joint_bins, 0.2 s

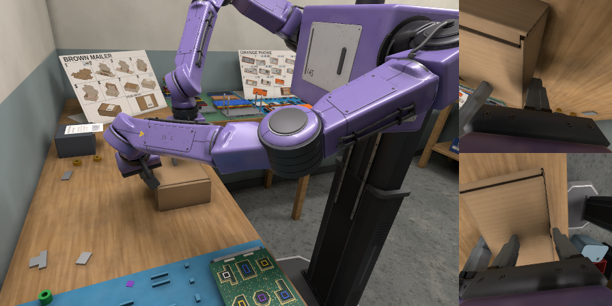R joints 119 9 36 101 -42 -51 -24, 454 -76 86, -5 0 -100, -99 -13 5, 68. L joints 62 8 105 52 -64 -77 -24, 570 -56 47, -11 -55 -83, 97 13 -21, 0. Torso joints 796. Base. Camera 530 610 455, -25 -86 -45, -97 24 6

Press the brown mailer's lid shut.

128 128 128 128 128 128 128 184 128 128 128 128 128 128 128 0 128 128 128 128
